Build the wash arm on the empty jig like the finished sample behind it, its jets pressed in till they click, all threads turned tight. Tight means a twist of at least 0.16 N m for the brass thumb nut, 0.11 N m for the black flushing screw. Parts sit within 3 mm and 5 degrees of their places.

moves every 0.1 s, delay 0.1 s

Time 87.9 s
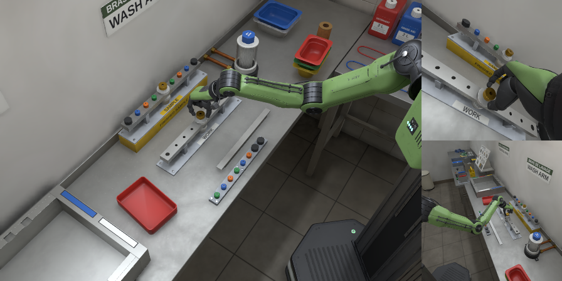C551 R496768499500600500417500555017t502524625i529567626m506545569r490542561e590735487

Rt505513499i497488497
Rt511516498i491485496
Rt513510499
hold
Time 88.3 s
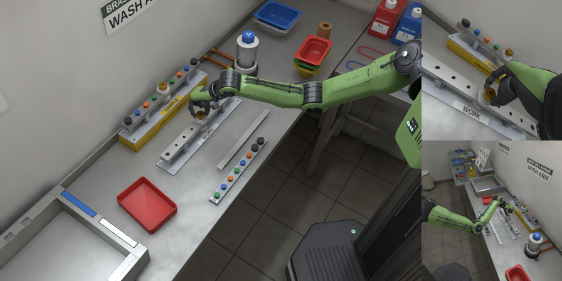C551 R497768499500600500417500555004t500533624i531560625m506545569r490542561e590735487

Rt513509499i493489496
Rt513511497i492489495
Rt514511497i491489495
Rt514513496i492488495
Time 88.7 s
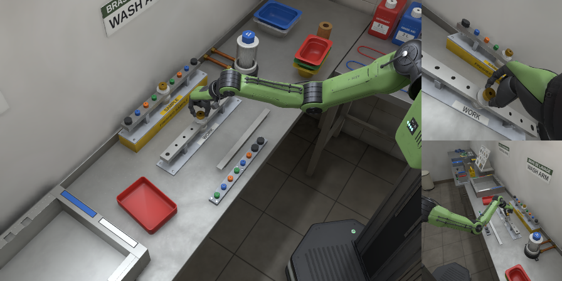C551 R496768499500600500417500555010t505529625i527562626m506545569r490542561e590735487

Rt514514495i493487495
Rt512516495i494486495
Rt510517495
Rt504500500i497501500
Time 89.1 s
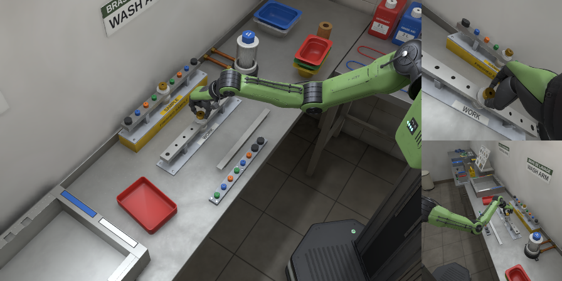C551 R497769499500600500417500555015t515525625i516566625m506545569r490542561e590735487

Rt502497499i499504500
Rt501496499i499505500
Rt497497500i502504500
Rt489499500i509501500
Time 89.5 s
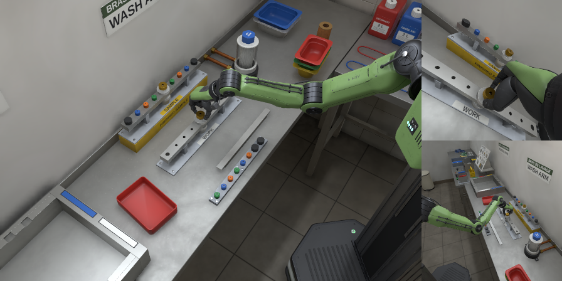C551 R497768499500600500417500555020t518522624i514570625m506545569r490542561e590735487

Rt483504500i516496500
Rt482508500i516492500
Rt490510500i509491500
Rt501512500i500489499
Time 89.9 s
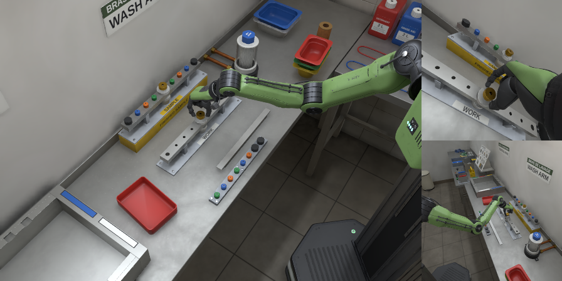C551 R497768499500600500417500555014t499526625i532566626m506545569r490542561e590735487

Rt510515499i493486497
Rt512514498i492485495
Rt513509499i493489496
Rt513508499i492489496
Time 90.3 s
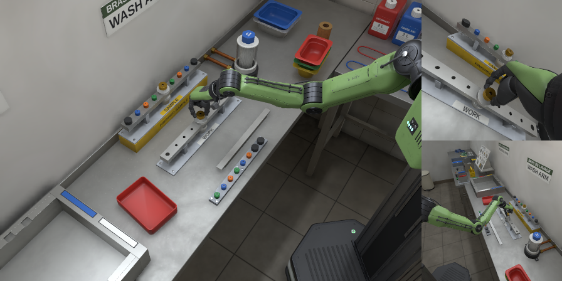C551 R497769499500600500417500555004t500533624i531560625m506545569r490542561e590735487

Rt514509498i492489495
Rt514510497i492489495
Rt514512496i492488494
Rt514513496i492487495
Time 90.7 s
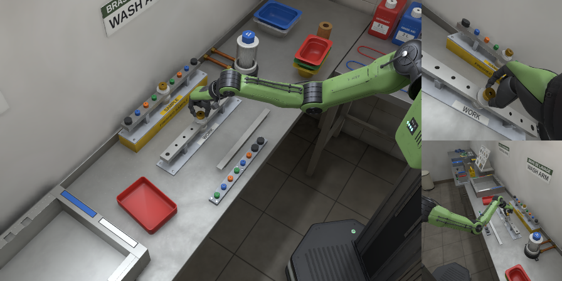C551 R496769499500600500417500555011t506528625i526563626m506545569r490542561e590735487

Rt513515495i494486495
Rt511516495i496485495
Rt509517495i499485496
Rt503499500i498503500
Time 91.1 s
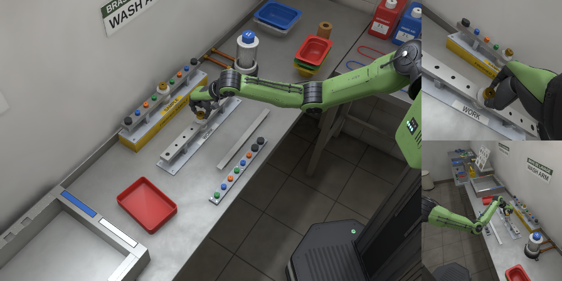C551 R497769499501600500417500555015t516525625i516566625m506545569r490542561e590735487

Rt502496500i499505500
Rt500496500
Rt493497500i506502500
Rt485502500i513498500
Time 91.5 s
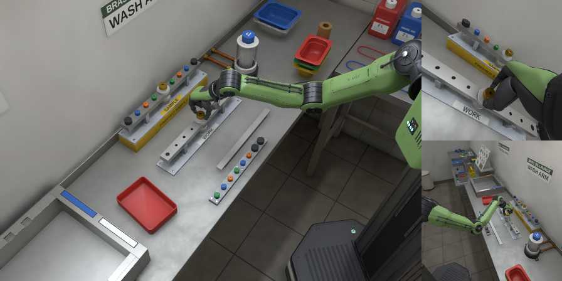C551 R496768499500600500417500555020t517522625i515570625m506545569r490542561e590735487

Rt481507500i517494500
Rt487509500i513492500
Rt497511499i504490499
Rt507514499i495487497
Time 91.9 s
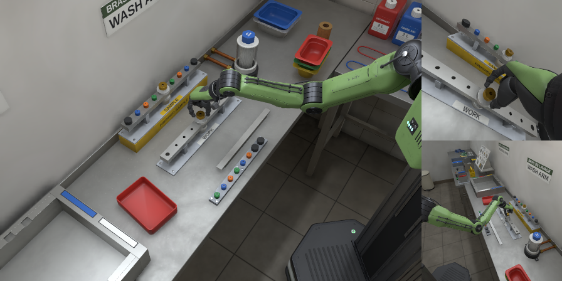C551 R496768499500600500417500555011t498528625i533564626m506545569r490542561e590735487

Rt511515498i491485495
R500500500t513509499i493489496
Ri493489496
Rt514509499i493489496
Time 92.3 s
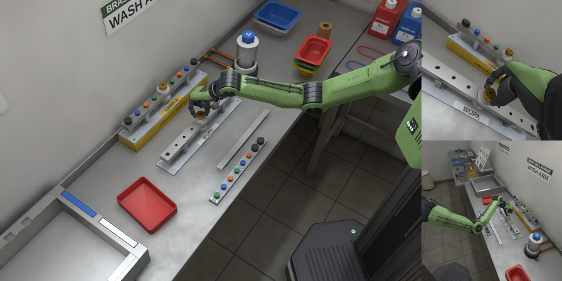C551 R497768499500600500417500555005t501532624i530560625m506545569r490542561e590735487

Rt513510497i492489495
Rt514512496i492489495
Rt514513496i492488495
Rt514514495i493487495
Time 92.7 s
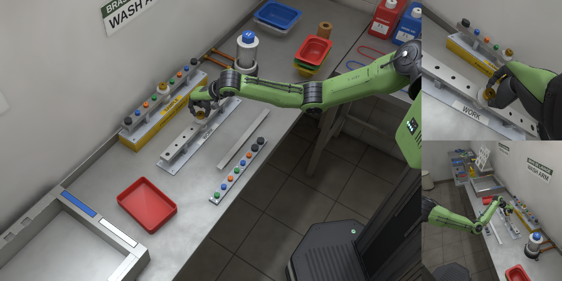C551 R496769499500600500417500555012t507527625i524564625m506545569r490542561e590735487

Rt512516495i494486495
Rt510517495i497485496
Rt503500500i497501500
Rt502497500i499504501
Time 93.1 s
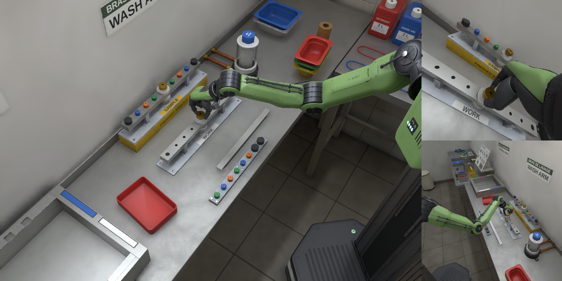C551 R497769499500600500417500555015t517525625i515566625m506545569r490542561e590735487

Rt501496500i499505500
Rt496497500i503503500
Rt488500500i511500500
Rt482505500i516495500
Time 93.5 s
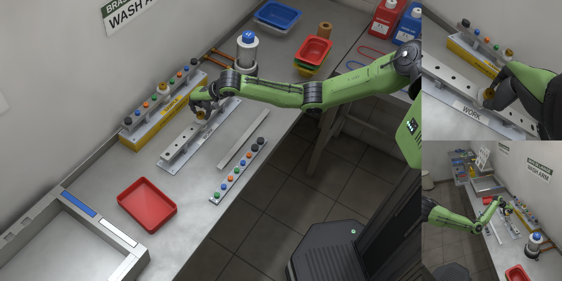C551 R496769499500600500417500555021t515522625i516571626m506545569r490542561e590735487

Rt483508500i516492500
Rt492510500i508491499
Rt503513499i498488498
Rt511515498i492485496
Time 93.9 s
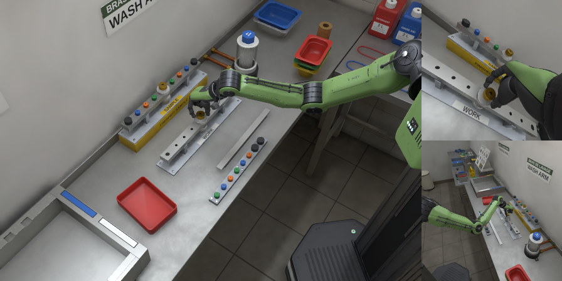C551 R496769499500600500417500555008t498530625i533562625m506545569r490542561e590735487

Rt514510499i492488496
hold
Rt513509499i492489496
Rt513510497i492489495
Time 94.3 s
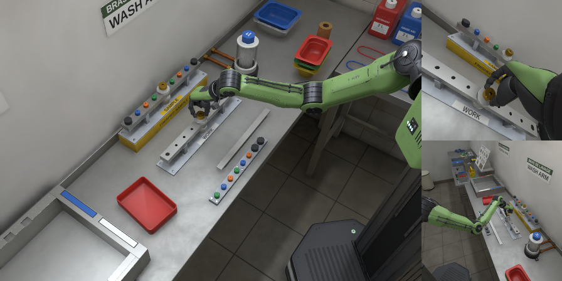C551 R496769499500600500417500555007t502531625i530560626m506545569r490542561e590735487

Rt514511497i492489495
Rt514513496i492488495
Rt514514496i493487495
Rt512516495i494486495
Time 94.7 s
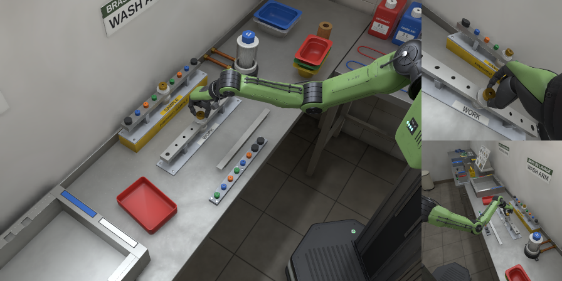C551 R496769499500600500417500555013t509526625i522565626m506545569r490542561e590735487

Rt511517495
Rt505500499i497501500
Rt503498499i499503500
Rt502496499i499505500
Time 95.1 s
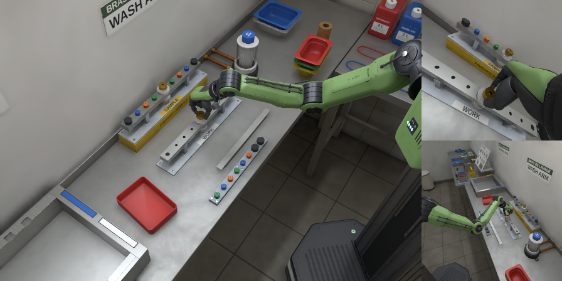C551 R497769499500600500417500555016t517524625i515567626m506545569r490542561e590735487

Rt499497500i501504500
R500500500t491499500i507502500
Rt483503500i514497500
Rt482508500i517493500
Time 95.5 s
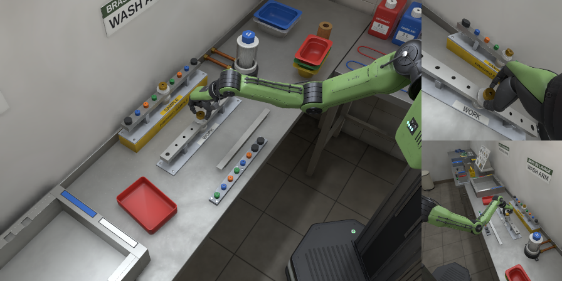C551 R496769499500600500417500555021t513521624i519571626m506545569r490542561e590735487

Rt488509500i511491500
Rt499511500i502489499
Rt508514499i494486497
Rt511515498i491485495
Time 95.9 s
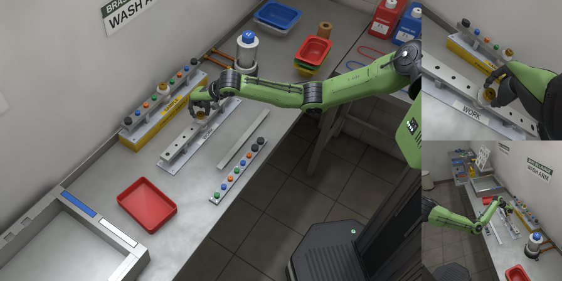C551 R496769499500600500417500555006t499532625i532560625m506545569r490542561e590735487

Rt513509499i493489496
Ri493489496
Rt514509498i493489495
Rt514510497i492489495
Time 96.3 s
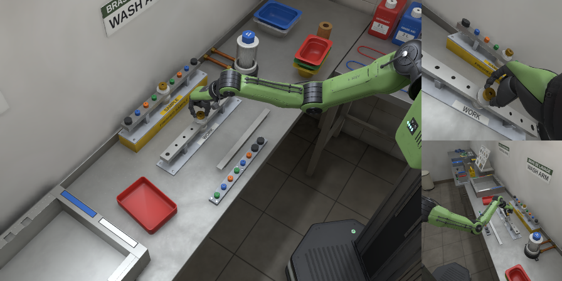C551 R497769499500600500417500555007t502531625i530561626m506545569r490542561e590735487

Rt514512497i491489495
Rt514513496i492488495
Rt513515495i493487495
Rt511516495i495485495
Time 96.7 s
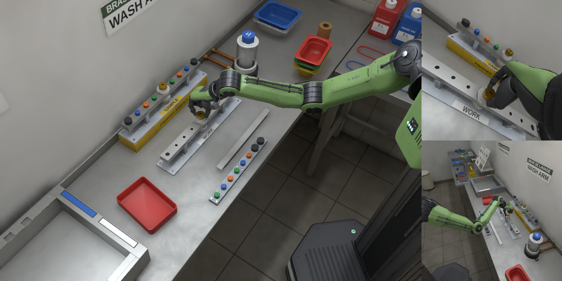C551 R497769499500600500417500555013t510526625i521565626m506545569r490542561e590735487

Rt509517495
Rt503499500i497502500
Rt502496499i499505500
Rt500496500i499505500
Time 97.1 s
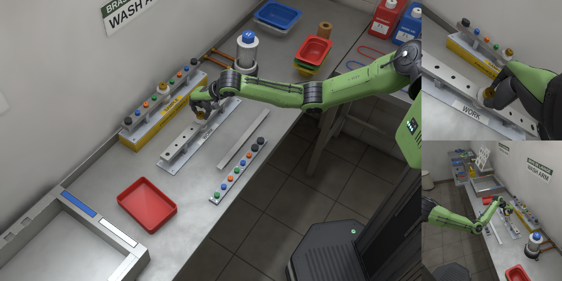C551 R497769499500600500417500555016t517524625i515567625m507545569r490542561e590735487

Rt495497500i505503500
Rt486501500i512499500
Rt482506500i517494500
Rt484509500i514492500
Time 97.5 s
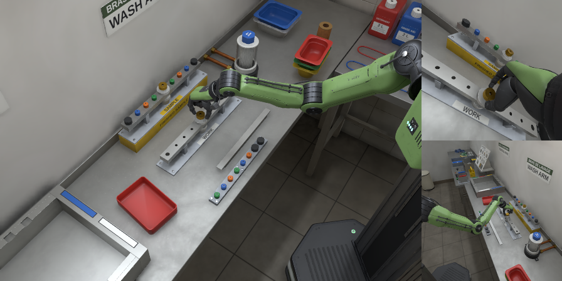C551 R496769499500600500417500555020t508522625i523570626m506545569r490542561e590735487

Rt495510500i506491499
Rt506513499i497488498
Rt512516498i492485496
Rt513510499
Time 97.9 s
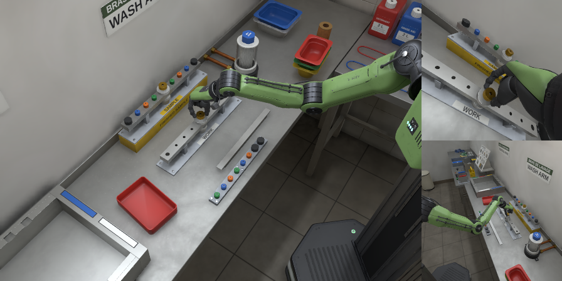C551 R497769499500600500417500555005t500532625i532560625m506545569r490542561e590735487

Rt513509499i493489496
Rt513509499i492489496
Rt513510497i491489495
Rt513511497i491489495
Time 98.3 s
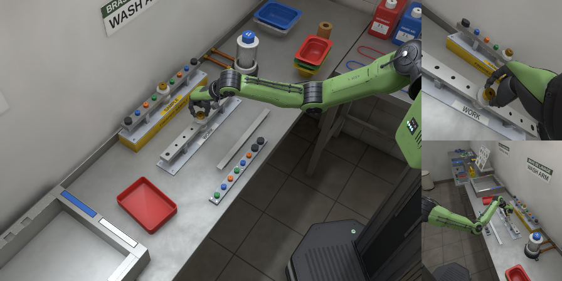C551 R496769499500600500417500555008t503530625i529561626m506545569r490542561e590735487

Rt514513496i492488495
Rt513514495i493487495
Rt512516495i495486495
Rt510517495
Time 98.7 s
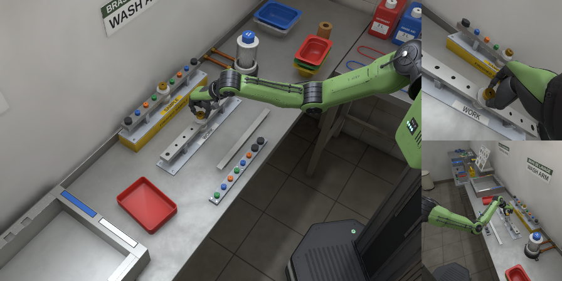C551 R496769499500600500417500555014t512526625i518565626m506545569r490542561e590735487

Rt504500500i497501500
Rt503497499i499504500
Rt502496499i499505500
Rt498497500i502504500
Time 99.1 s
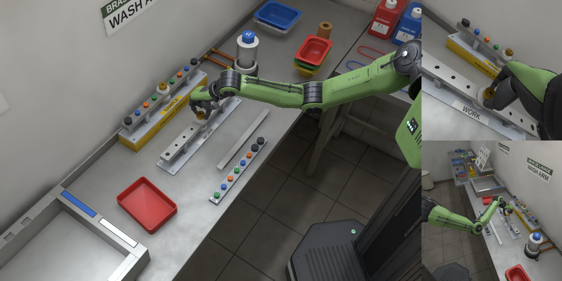C551 R497769499500600500417500555018t517523624i515568625m506545569r490542561e590735487

Rt489499500i509501500
Rt482504500i515496500
Rt482508500i516492500
Rt490510500i509491500
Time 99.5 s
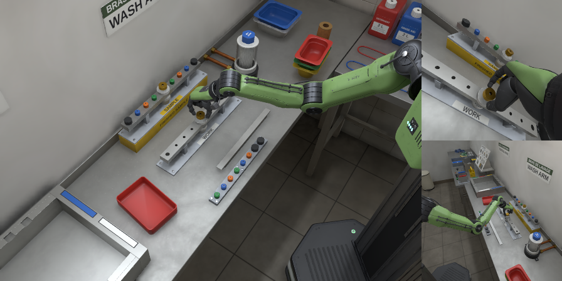C551 R497769499500600500417500555018t504523624i527569626m506545569r490542561e590735487

Rt501512500i500489499
Rt510515499i493486496
Rt512515498i492485495
Rt513509499i493489496
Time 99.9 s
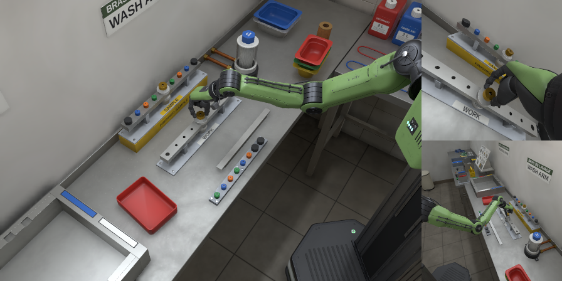C551 R497769499500600500417500555004t500533625i531560625m506545569r490542561e590735487

R500500500t514508499i493489496
Rt514509498i492489495
Rt514510497i492489495
Rt514512496i491488495
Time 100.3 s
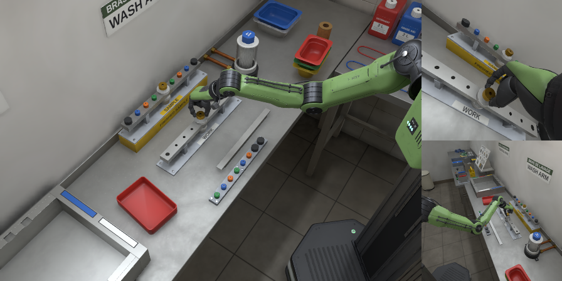C551 R496769499500600500417500555009t504530625i528562625m506545569r490542561e590735487

Rt514513496i492487495
Rt513515495i493486495
Rt511516495
Rt509517495
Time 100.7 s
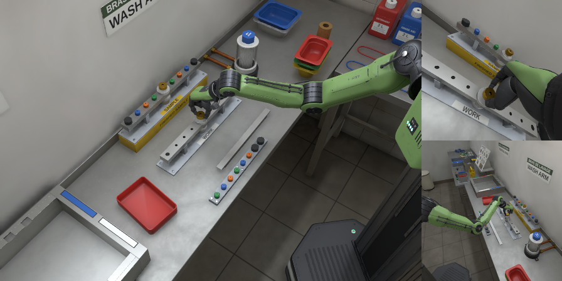C551 R497769499500600500417500555015t514525625i517565625m506545569r490542561e590735487

Rt503499500i498503500
Rt502496500i499506500
Rt500496500
Rt493498500i506503500
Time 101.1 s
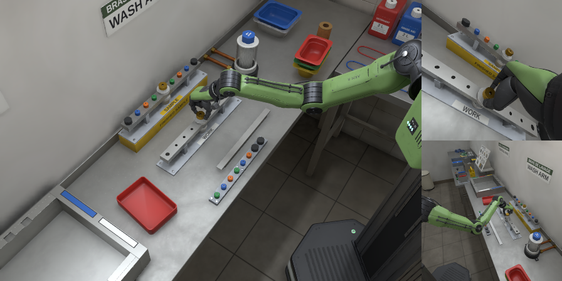C551 R497769499500600500417500555019t518523625i515569625m507545569r490542561e590735487

R500500500t485502500i514498500
Rt481507500i517493500
Rt486509500i513491500
Rt497511499i504490499
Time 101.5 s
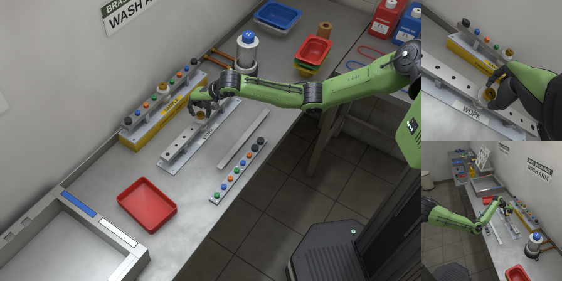C551 R496769499500600500417500555016t501525625i530567626m506545569r490542561e590735487

Rt507514499i495487497
Rt512515498i491485496
Rt513509499i492489496
Rt513508499
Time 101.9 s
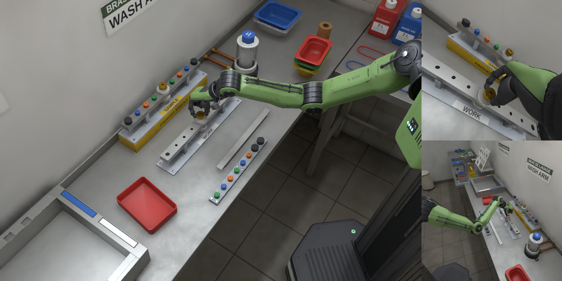C551 R497769499500600500417500555004t500533624i531560625m506545569r490542561e590735487

Rt514509498i493489495
Rt513511497i492489495
Rt514512496
Rt513513496i492488495
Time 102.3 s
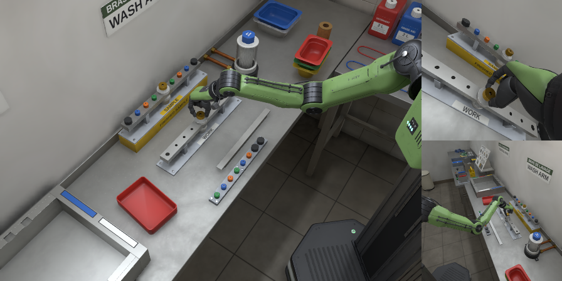C551 R496769499500600500417500555010t505528625i526563625m506545569r490542561e590735487

Rt513515495i493487495
Rt512516495
Rt510517495i498485496
Rt504500500i498501501
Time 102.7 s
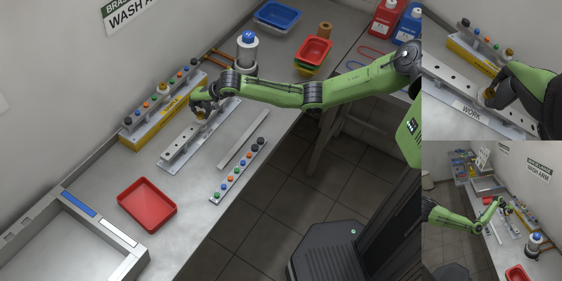C551 R497769499500600500417500555015t515526625i516566625m506545569r490542561e590735487

Rt502496500i498504501
Rt501496500i499505500
Rt496497499i503503499
Rt488500499i511500499
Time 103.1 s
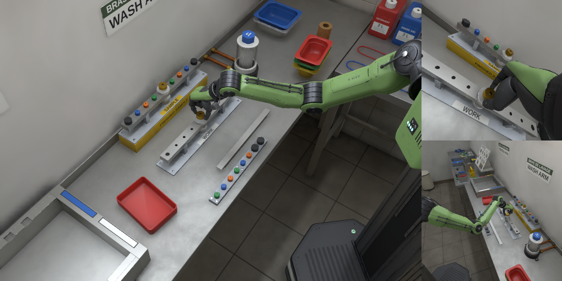C551 R496769499500600500417500555020t517522625i515570626m506545569r490542561e590735487

Rt482505500i516495500
Rt483508500i515492500
Rt492510500i507491499
Rt503513500i498488498
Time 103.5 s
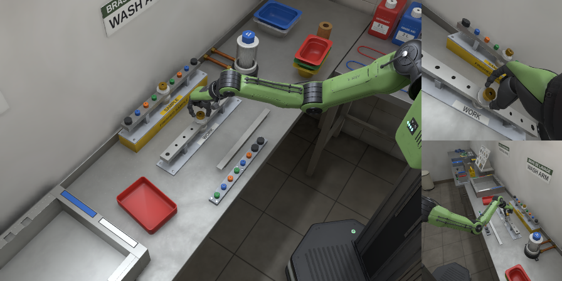C551 R497769499500600500417500555013t498527624i532565626m506545569r490542561e590735487

Rt511515499i493486496
Rt514510500i493488497
Rt513509499i493489496
Rt513509499i492489496
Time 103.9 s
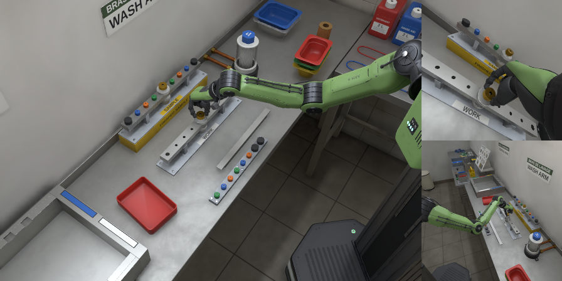C551 R497769499500600500417500555005t501532625i531560625m506545569r490542561e590735487

Rt513510497i492489495
Rt513511497i491489495
Rt514512496i492488495
Rt514514495i493487495
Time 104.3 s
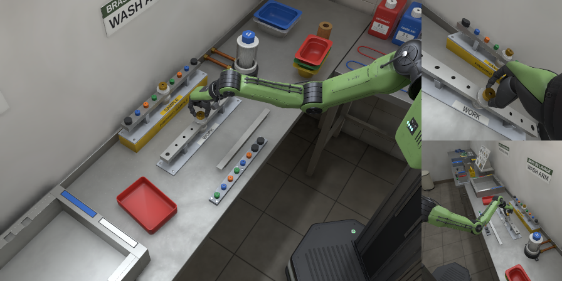C551 R496769499500600500417500555011t506528625i525564625m506545569r490542561e590735487

Rt512516495i494486495
Rt511517495
Rt505500500i496501500
Rt503498499i499503500
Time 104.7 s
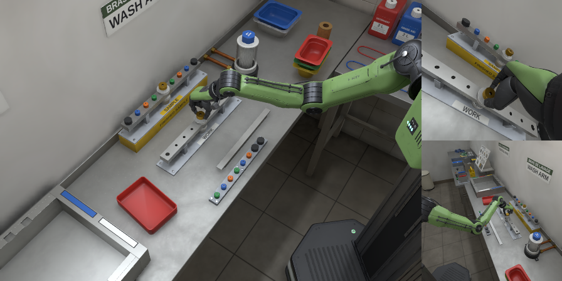C551 R497769499500600500417500555015t516525625i515566625m506545569r490542561e590735487

Rt501496499i499505500
Rt499497500i501504500
Rt491499500i507502500
Rt484503500i515497500
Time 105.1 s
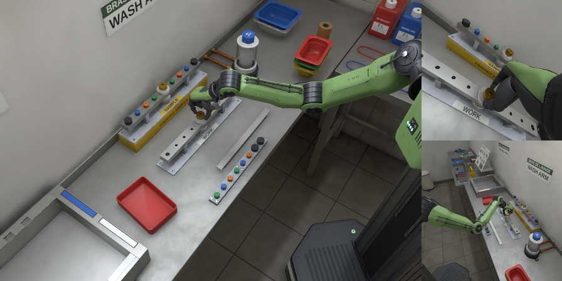C551 R496769499500600500417500555021t517521624i515571625m506545569r490542561e590735487

Rt482508500i517493500
Rt488509500i511491500
Rt499511500i502489499
Rt508514499i494486497
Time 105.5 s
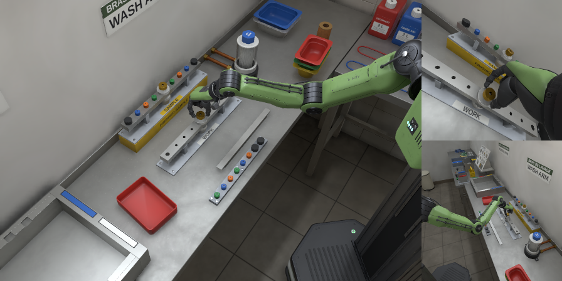C551 R496769499500600500417500555010t498529625i533563626m506545569r490542561e590735487

Rt512515498i492485495
Rt513509499i493489496
R500500500i492489496
Rt514509498
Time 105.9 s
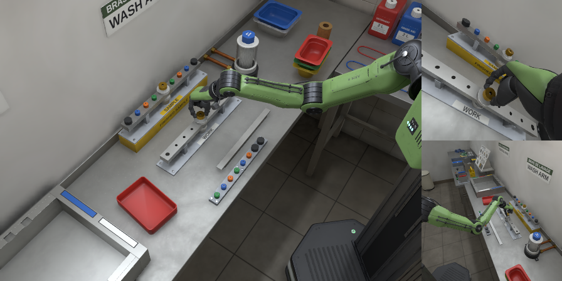C551 R497769499500600500417500555005t501532624i531560625m506545569r490542561e590735487

Rt514510497i492489495
Rt514512497i492489495
Rt514513496i491488495
Rt513515495i492487495
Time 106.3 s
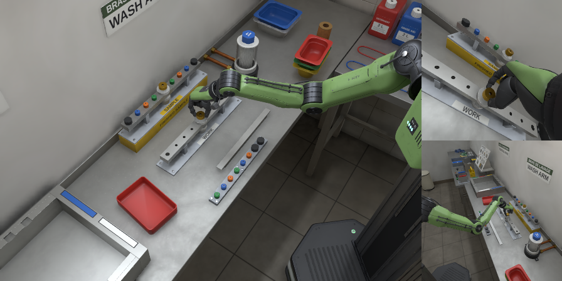C551 R496769499500600500417500555012t507527625i524564626m506545569r490542561e590735487

Rt512516495
hold
Rt503499499i498502500
Rt502496499i499505500
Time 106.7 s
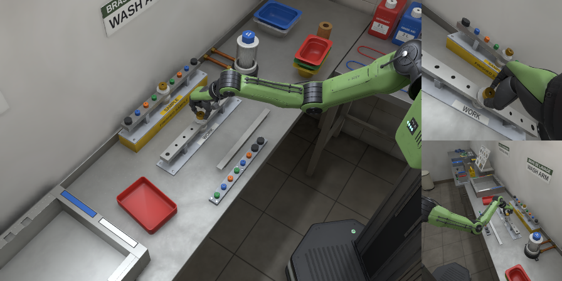C551 R497769499500600500417500555015t517525625i515566625m506545569r490542561e590735487

Rt501496500i499505500
Rt495497500i505503500
Rt486501500i512499500
Rt482506500i517494500
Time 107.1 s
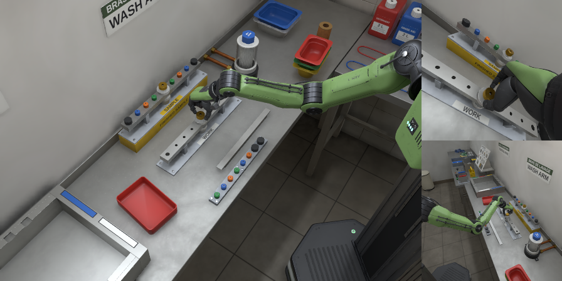C551 R496769499500600500417500555022t515521624i517571625m506545569r490542561e590735487

Rt484509500i514492500
Rt494510500i505491499
Rt505513500i496488498
Rt512515499i492485496
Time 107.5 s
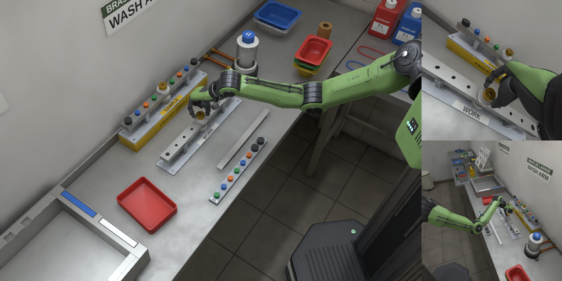C551 R496769499500600500417500555008t498530624i532562625m506545569r490542561e590735487

Rt514510500i493488497
Rt513509499i493489496
Rt513509498i492489495
Rt513510497i492489495
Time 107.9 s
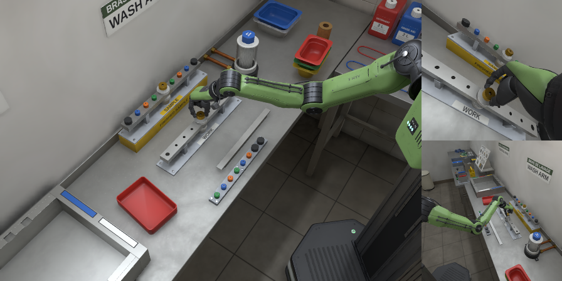C551 R497769499500600500417500555007t503531625i530561626m506545569r490542561e590735487

Rt513511496i492488495
Rt513513496i492488495
Rt513514495i493487495
Rt512516495i494486495
